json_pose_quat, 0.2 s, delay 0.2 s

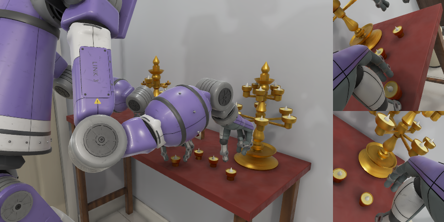R 295 -453 99, 5 -2 -100, 93 -37 6, 52, tips 15 13 124, 24 80 125, 6 80 125, -10 40 66. L 314 -258 31, 3 -4 -100, -48 88 -5, 46, tips 15 -16 125, 24 -78 126, 6 -78 125, -10 -40 66. Base. Camera -406 -649 431, 82 49 -29, 51 -86 1
{"right": {"position": [0.295, -0.453, 0.099], "rotation": [0.022, 0.826, 0.562, 0.018], "gripper": 0.052, "thumb": [0.015, 0.013, 0.124], "index": [0.024, 0.080, 0.125], "middle": [0.006, 0.080, 0.125], "ring": [-0.010, 0.040, 0.066]}, "left": {"position": [0.314, -0.258, 0.031], "rotation": [0.010, -0.248, 0.968, -0.025], "gripper": 0.046, "thumb": [0.015, -0.016, 0.125], "index": [0.024, -0.078, 0.126], "middle": [0.006, -0.078, 0.125], "ring": [-0.010, -0.040, 0.066]}, "base": [0.000, 0.000, 0.000]}

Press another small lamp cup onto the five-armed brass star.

{"right": {"thumb": [0.015, 0.014, 0.124], "ring": [-0.010, 0.041, 0.065]}, "left": {"position": [0.313, -0.258, 0.031], "gripper": 0.031, "thumb": [0.015, -0.025, 0.125], "index": [0.024, -0.068, 0.126], "middle": [0.006, -0.069, 0.125]}}
